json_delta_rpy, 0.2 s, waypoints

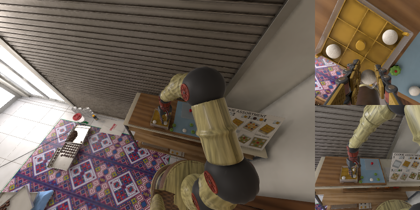R 463 199 105, -7 -3 -100, 47 -88 0, 29. Base. Camera 34 183 945, 56 9 -82, 15 -99 -1

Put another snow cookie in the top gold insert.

{"arm": {"position": {"x": 0.3, "y": 1.0, "z": -19.5}, "rotation": {"roll": 0.0, "pitch": -0.1, "yaw": 0.0}, "grip": 0.20}, "base": {"forward": 0.1, "left": 0.1, "turn_left": 0.0}}
